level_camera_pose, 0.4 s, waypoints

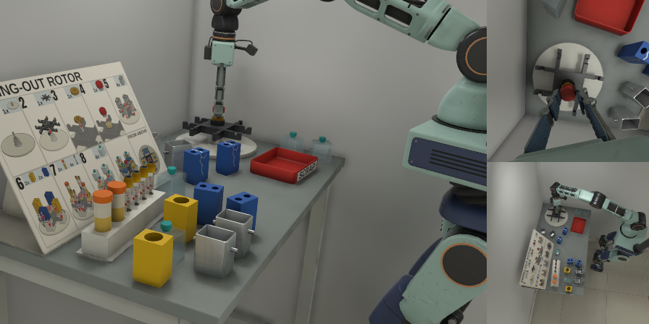R -41 341 1448, 0 100 0, 3 0 -100, 34. Base. Camera 468, 3 33 94, 100 -9 0
R490585612500600500503500400034 B500500500

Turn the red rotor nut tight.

R490585612500600500445500417044
